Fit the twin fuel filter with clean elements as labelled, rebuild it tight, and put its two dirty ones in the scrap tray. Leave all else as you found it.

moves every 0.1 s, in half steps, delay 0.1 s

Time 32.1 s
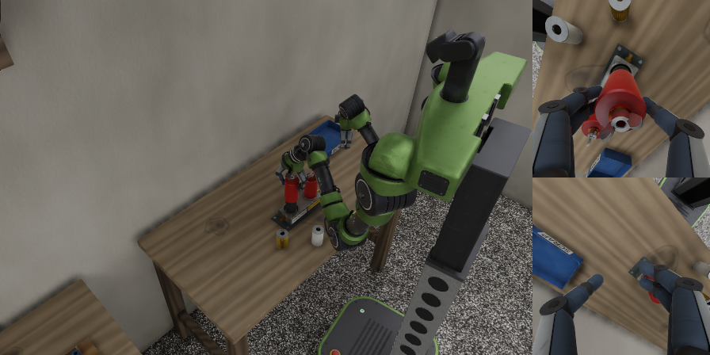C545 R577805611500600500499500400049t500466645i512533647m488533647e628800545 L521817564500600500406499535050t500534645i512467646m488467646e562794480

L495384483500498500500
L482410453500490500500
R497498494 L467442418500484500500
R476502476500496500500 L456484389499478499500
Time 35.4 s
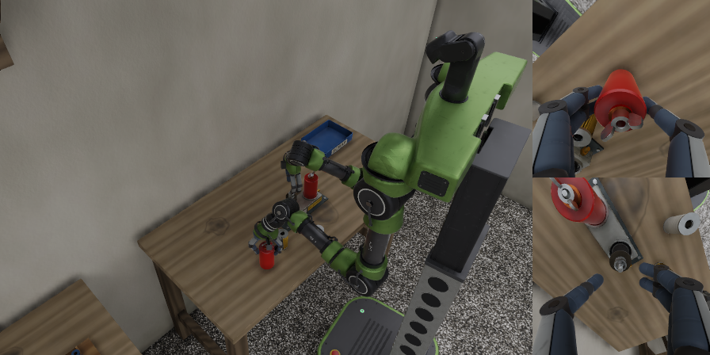C545 R522820564500600500529500404049t500466645i512533647m488533647e607796539 L495847504500600500400500493050t500534645i512467646m488467646e575801445

R501552507t500512500i500488500m500488500
R503574509t500512500i500488500m500488500
R504576504t500512500i500488500m500488500
R504556501500500500500t500503499i500497499m500497499
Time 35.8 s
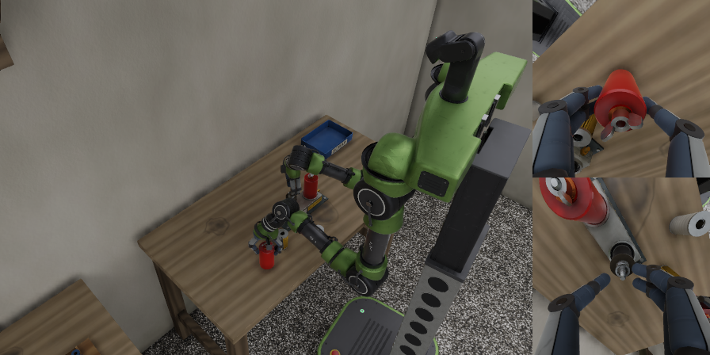C545 R521828565500600500529500404027t500477645i512522647m488522647e609796539 L495847504500600500400500493050t500534645i512467646m488467646e575801445

Rt500506498i500495498m500495498
Rt500501500i500499500m500499500
Rt500504500i500497500m500496500
Rt500506498i500495499m500494499
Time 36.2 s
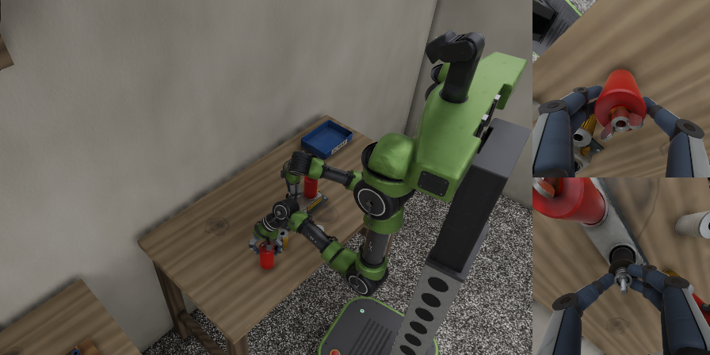C545 R522833565500600500529500404018t500482645i512517646m488518646e610797539 L495847504500600500400500493050t500534645i512467646m488467646e575801445

Rt500504499i500496499m500496499
R503500500t500505499m500496499
Rt500504499i500496499m500495499
R503496500t500506498m500495498
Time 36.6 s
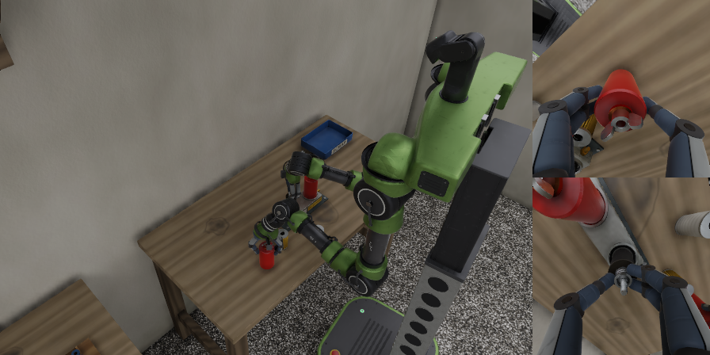C545 R521833565500600500529500404016t500484645i512516646m488517646e611797539 L495847504500600500400500493050t500534645i512467646m488467646e574801445

R503474500i500495499m500494498
R503446500t500506498
R499420504
R494412514500498500500t500506498m500494498
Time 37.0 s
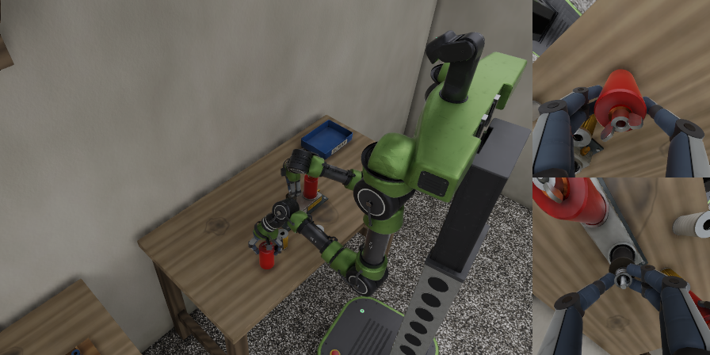C545 R522829565500600500529500404015t500484645i512516646m488516646e610797539 L495847504500600500400500493050t500534645i512467646m488467646e574801445

R475428546500496500500i500495498
R455454580501494499500t500507498
R441492602501494499500i500494498m500493498 L501498501
R439528607500492500500
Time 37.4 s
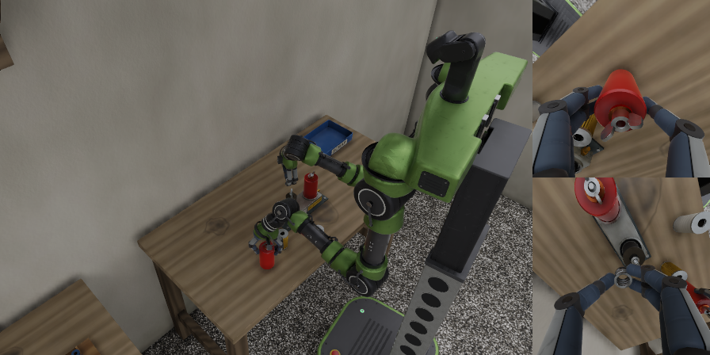C545 R517819573500600500531500405015t500484645i512516646m488516646e603794541 L495847504500600500400500493050t500534645i512467646m488467646e575801445

R449572591t500507497
R462606570t500508497
R474632553501496501500
R478642544m500493497
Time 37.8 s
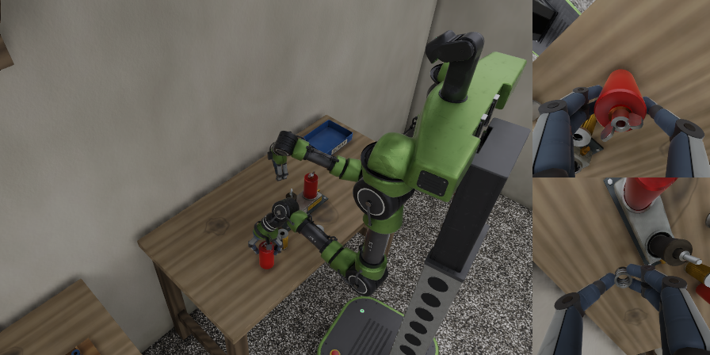C545 R509830587501600500534499406014t500484645i512516646m488516646e596791547 L495847504500600499400500493050t500534645i512467646m488467646e574801445

R478648541
R480648539500498503500
R483634531500498503500
R491616523
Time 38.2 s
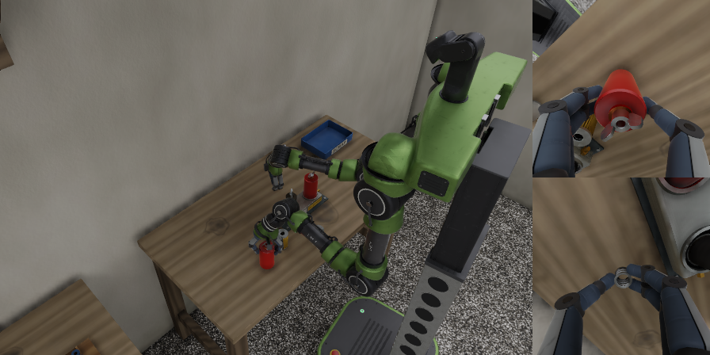C545 R505849593501600500535500406014t500484645i512516646m488516646e593789550 L495847504500600500400500493050t500534645i512467646m488467646e574801445

R496576513
R501542504501498501500
hold
hold
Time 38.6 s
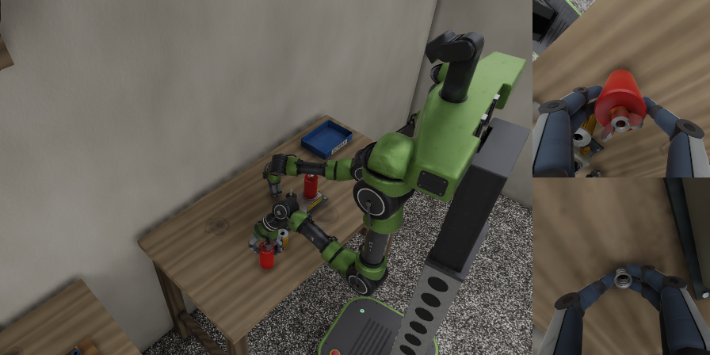C545 R504865596500600500536500407014t500484645i512516646m488516646e589786552 L495847504500600499400500493050t500534645i512467646m488467646e575801445

R501500499
hold
hold
R501496499t500506498i500495499m500495499
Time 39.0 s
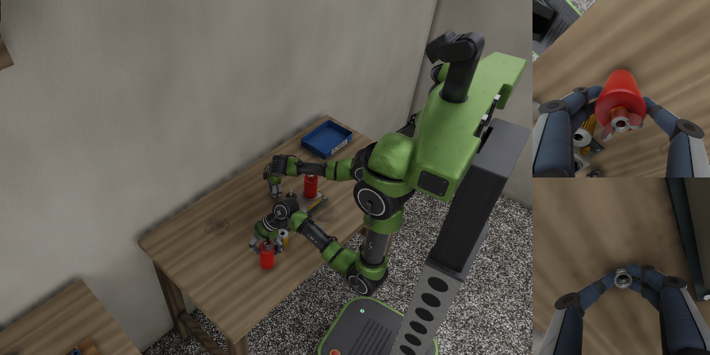C545 R504865596500600501537500407014t500484645i512516646m488516646e589786552 L495847504500600500400500493050t500534645i512467646m488467646e574801445

Rt500502499i500498499m500498499
Rt500499500i500501500m500501500
R503496500t500498500i500502500m500502500
Rt500497500i500503500m500503500
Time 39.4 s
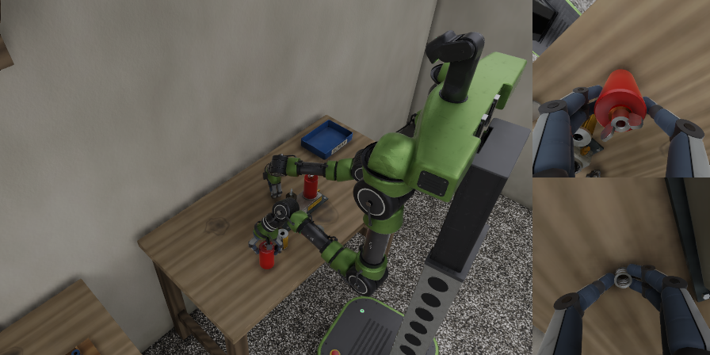C545 R504865596500600501537500407016t500483645i512516646m488517646e589786552 L495847504500600500400500493050t500534645i512467646m488467646e574801445

R503492500t500496500i500504500m500504500
R503472500t500487500i500512500m500512500
R503446497t500480500i500520500m500520500
R509414489t500477500i500523500m500522500
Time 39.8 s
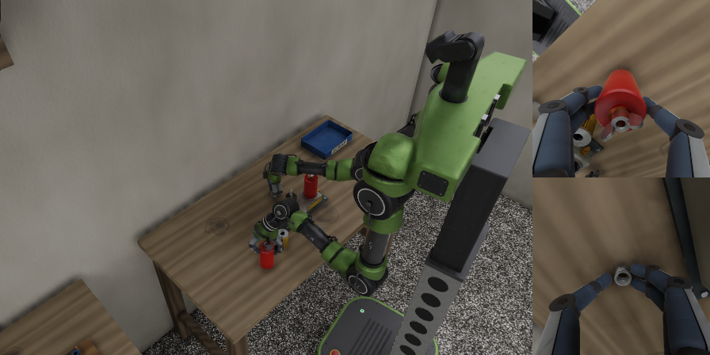C545 R504863596500600501537500407032t500475645i512524647m488524646e590786552 L495847504500600500400500493050t500534645i512467646m488467646e574801445

R514390478500502500500t500484500
R520374466m500509500
R526368461500502500500
R527364457500502500500
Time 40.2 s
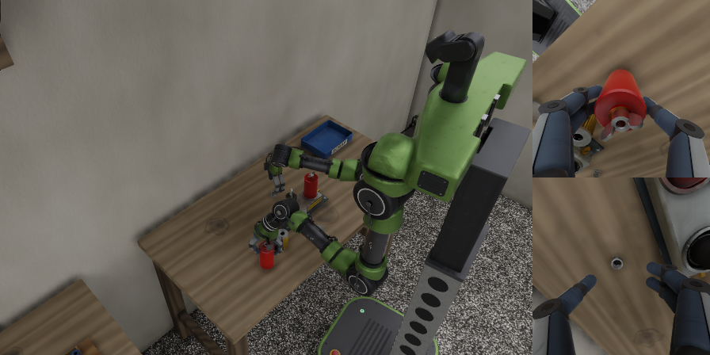C545 R505846593500600501536501407070t500456645i512543647m488543646e594789550 L495847504500600500400500493050t500534645i512467646m488467646e574801445

R530366451499504499500
R539376437499504499500
R549394421499506499500
R561428402499506499500
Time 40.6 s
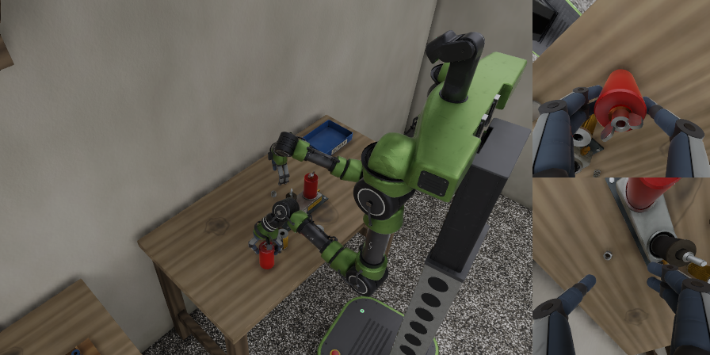C545 R510826585500600501534501406071t500456645i512544646m488544647e597791547 L495847504500600499400500493050t500534645i512467646m488467646e574801445

R566462391499508499500
R561508402
R546546424499506499500
R529570455
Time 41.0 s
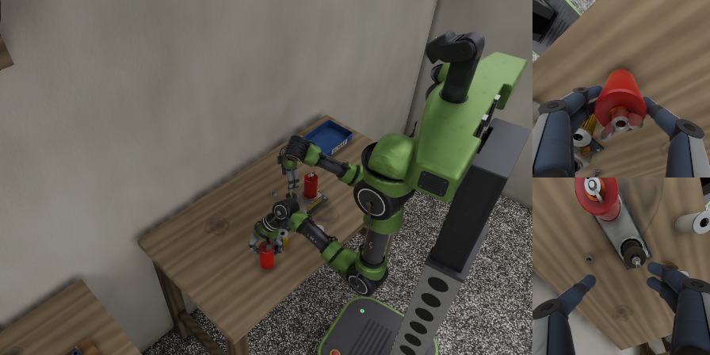C545 R519821569500600501531501405071t500456645i512544646m488544647e604795541 L495847504500600500400500493050t500534645i512467646m488467646e574801445

R514576478
R506556492
R503532497
hold
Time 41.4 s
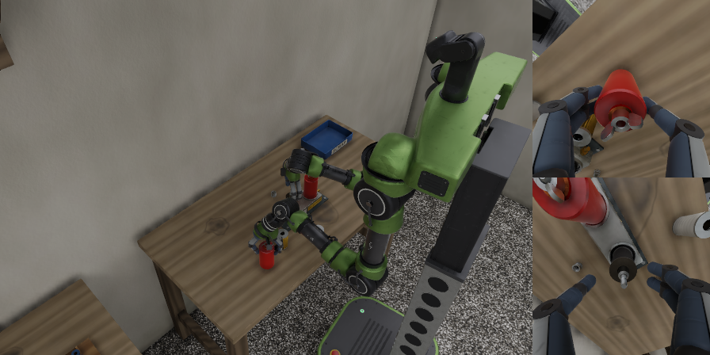C545 R522830565500600500529500404071t500456645i512544646m488544647e610797539 L495847504500600500400500493050t500534645i512467646m488467646e574801445

hold
Lt500480496i500518496m500519495
R503500500
hold
hold
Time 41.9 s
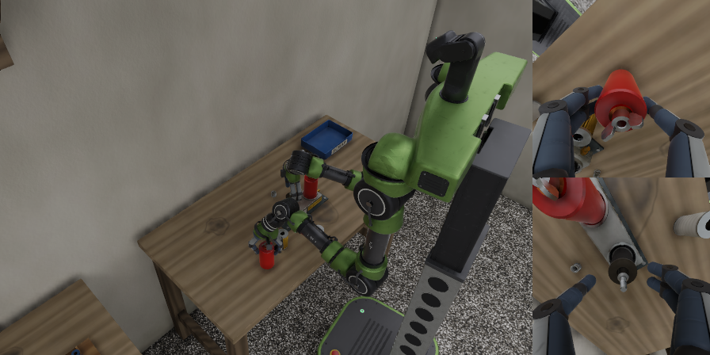C545 R521832565500600500529500404071t500456645i512544646m488544647e610797539 L495847504500600500400500493050t500534645i512468646m488467646e574801445

R503518500t500509500i500491500m500492500
R503534497t500512500i500488500m500488500
R503550497t500512500i500488500m500488500
R503550497t500512500i500488500m500488500
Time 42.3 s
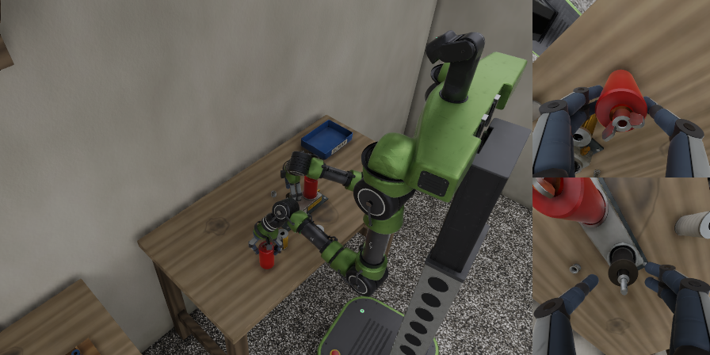C545 R521834565500600500529500404059t500462645i512538647m488538647e610797539 L495847504500600500400500493050t500534645i512468646m488467646e574801445

R503538500500502503500t500511500i500488500m500488500
Rt500502500i500498500m500498500
R503508500t500505499i500496499m500496499
R504504499500500500500t500510497i500493498m500493498
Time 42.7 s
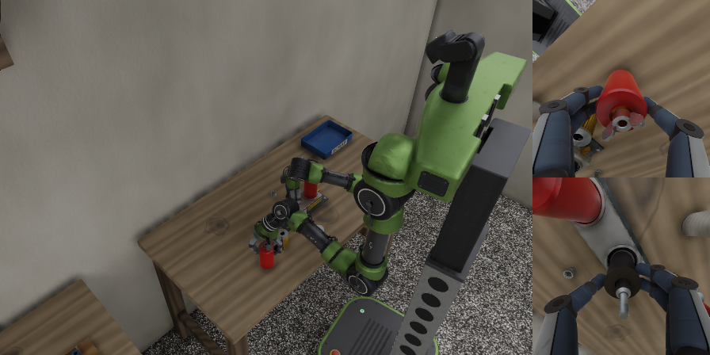C545 R521840565499600500529500404040t500471646i512528647m488528647e612797539 L495847504500600500400500493050t500534645i512468646m488467646e574801445

Rt500513496i500491497m500491497
Rt500513497i500490498m500490498
Rt500513497i500490498
hold
R501494499t500512497
R501468499
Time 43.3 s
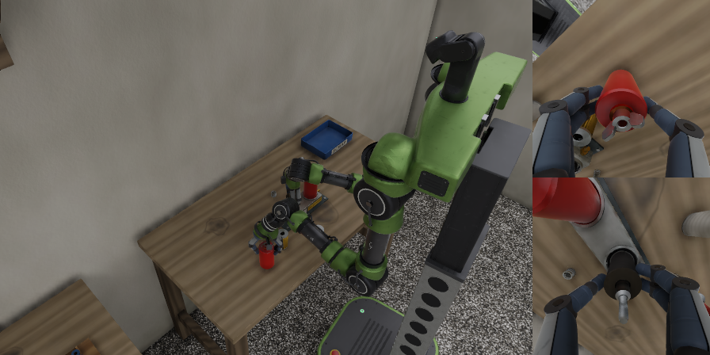C545 R522841565500600500529500404038t500473645i512528646m488528646e612797539 L495847504500600500400500493050t500534645i512468646m488467646e574801445

R503436500
R503404500
R503384500
R503376500
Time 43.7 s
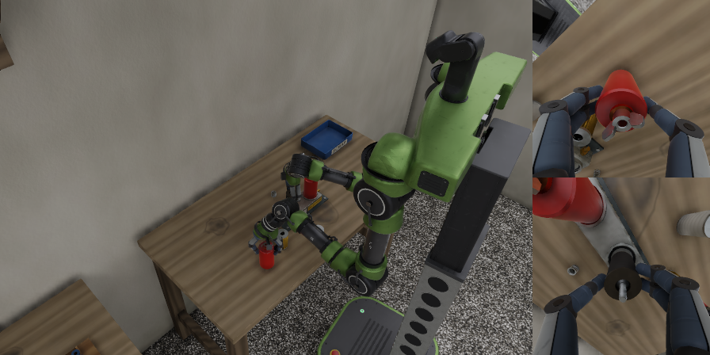C545 R522834565500600500529500404038t500473645i512528646m488528646e611797539 L495847504500600500400500493050t500534645i512468646m488467646e574801445

R504374501
R510376513500502500500
R518384533500504500500
R535410567500510500500
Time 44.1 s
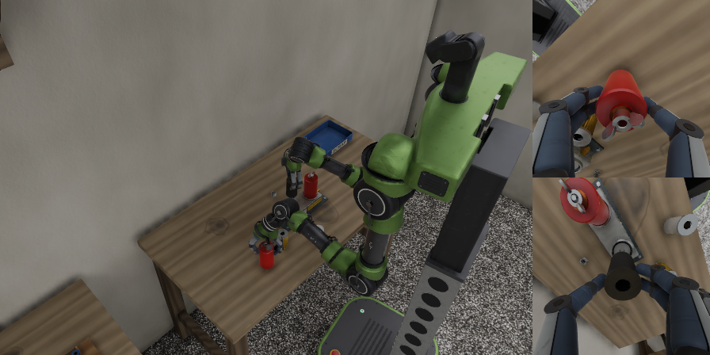C545 R522815565499600500529500404038t500473645i512528646m488528646e605795539 L495847504500600500400500493050t500534645i512468646m488467646e574801445

R550438600500516500500
R562466624500518497500
R566482637501520499500
R568496641501520499500
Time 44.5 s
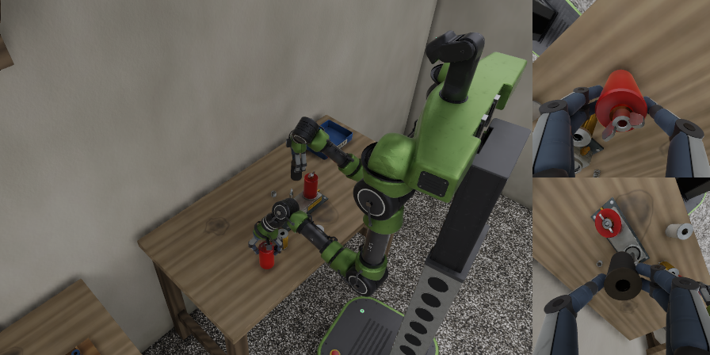C545 R527803575499600500524500403038t500473645i512528646m488528646e603794544 L495847504500600500400500493050t500534645i512468646m488467646e574801445

R568504641500520500500
R569514639500520500500
R568524638500520500500
R566534637503520500500
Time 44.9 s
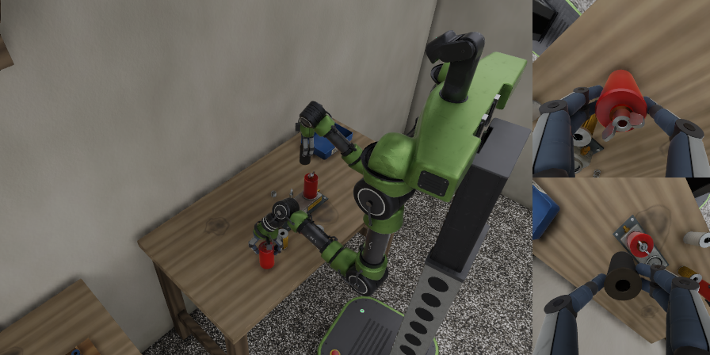C545 R538803600500600499512499401038t500473645i512528646m488528646e606794551 L495847504500600500400500493050t500534645i512468646m488467646e574801445

R566542634503520500500
R566546634503520500500
R566548634501520501500
R565548632500520500500
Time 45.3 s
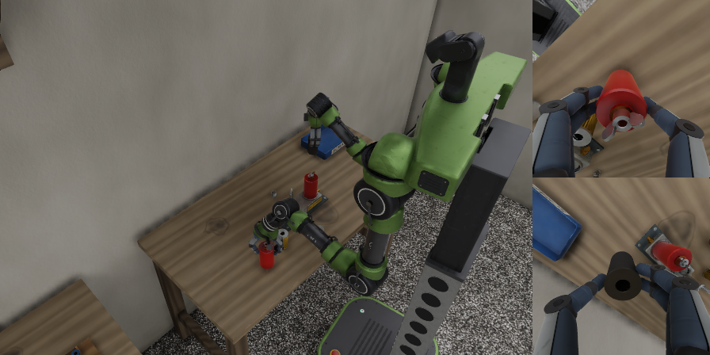C545 R548809622500600500501500400038t500473645i512528646m488528646e609794558 L495847504500600500400500493050t500534645i512468646m488467646e574801445

R563548634500520500500
R563548634501520501500
R565548632503520500500
R565546632503520500500
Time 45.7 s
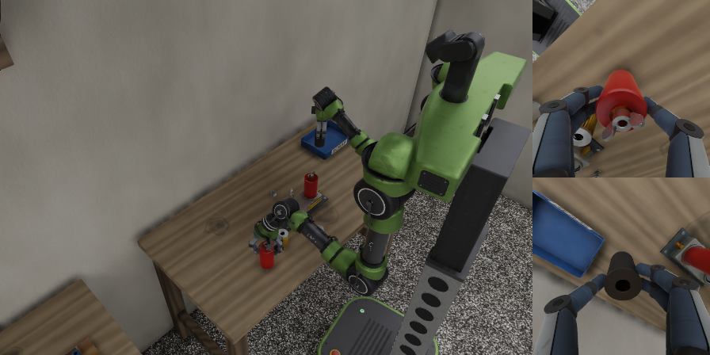C545 R557816640500600499492499400038t500473645i512528646m488528646e611792566 L495847504500600500400500493050t500534645i512468646m488467646e574801445

R565546632503520500500
R563546634503520500500
R563546634503520500500
R562546632501520501500
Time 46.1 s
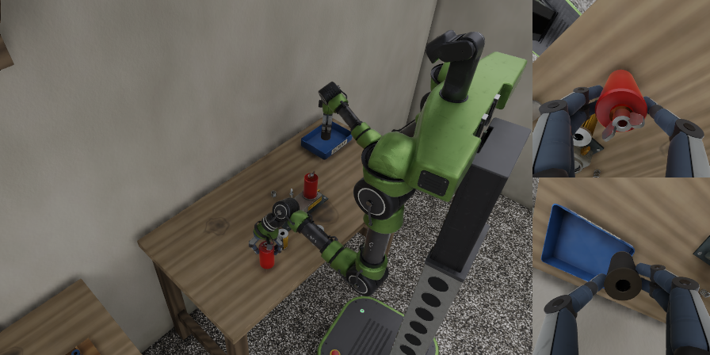C545 R568825664500600500479500402038t500473645i512528646m488528646e611788576 L495847504500600499400500493050t500534645i512468646m488467646e574801445

R562546630501518501500
R555542617501516501500
R548534598501514499500
R532520564
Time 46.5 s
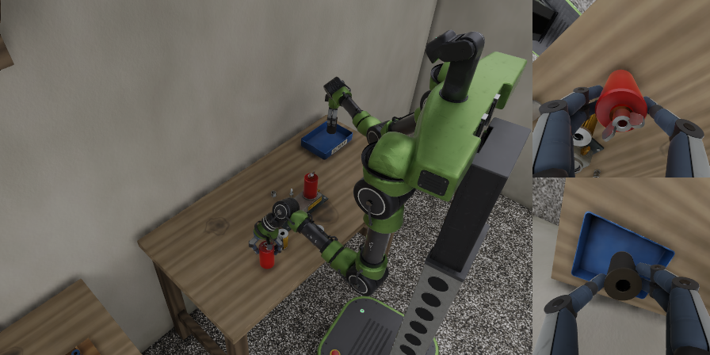C545 R578833684499600499470499405038t500473645i512528646m488528646e611779590 L495847504500600499400500493050t500534645i512468646m488467646e575801445

R518508533503506500500
hold
hold
R500496497
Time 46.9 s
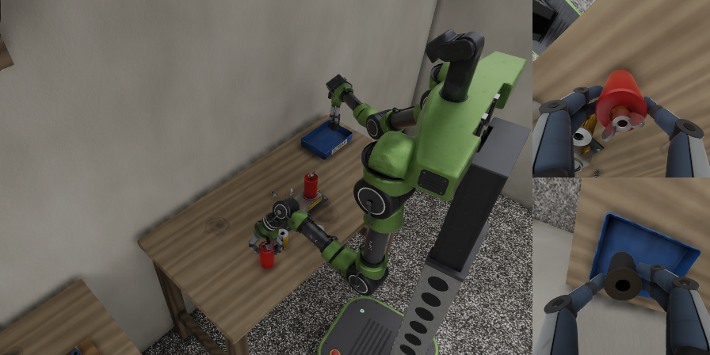C545 R582836693499600500466500406038t500473645i512528646m488528646e611773597 L495847504500600499400500493050t500534645i512468646m488467646e575801445

hold
hold
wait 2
R499496496
hold
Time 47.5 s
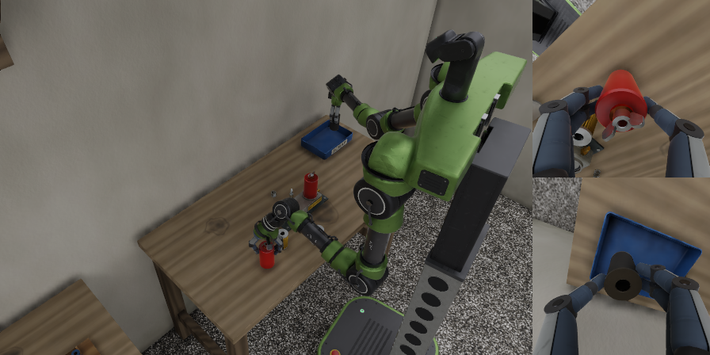C545 R582836693499600500465500406038t500473645i512528646m488528646e611773597 L495847504500600499400500493050t500534645i512468646m488467646e575801445

hold
hold
hold
R500520494
R500546494
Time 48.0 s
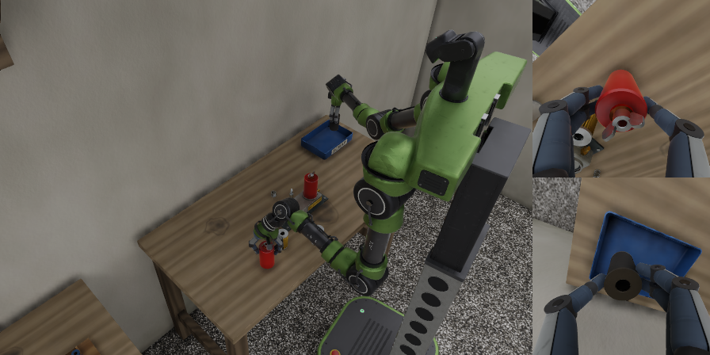C545 R581836693499600500465500406038t500473645i512528646m488528646e610773597 L495847504500600499400500493050t500534645i512468646m488467646e575801445

R500568494
R500574497
R500564497
R500548497
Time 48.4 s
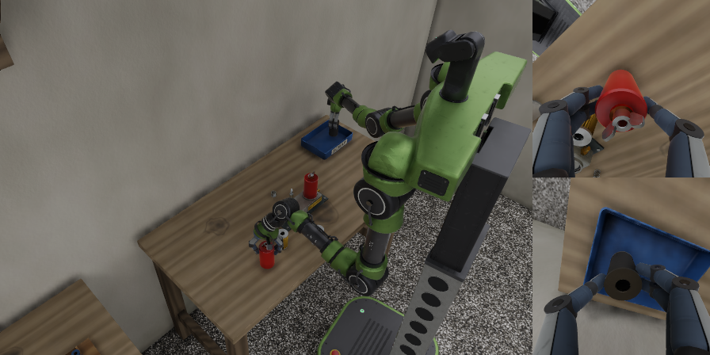C545 R581847693500600500465500406038t500473645i512528646m488528647e610772598 L495847504500600499400500493050t500534645i512468646m488467646e575801445

R501528496
hold
hold
hold
